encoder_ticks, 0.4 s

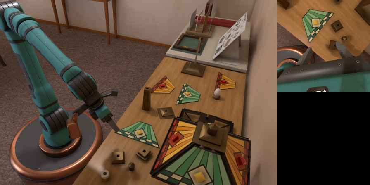R joints 0 -18 126 22 56 97, 520 67 147, 28 31 -91, 93 -32 18, 80. Base. Camera 1016 -321 809, -52 58 -62, 74 67 1
2051,1844,3484,2295,2690,3148,80,0,0,2048

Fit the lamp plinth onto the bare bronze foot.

2141,1889,3510,2392,2640,3210,80,0,0,2048
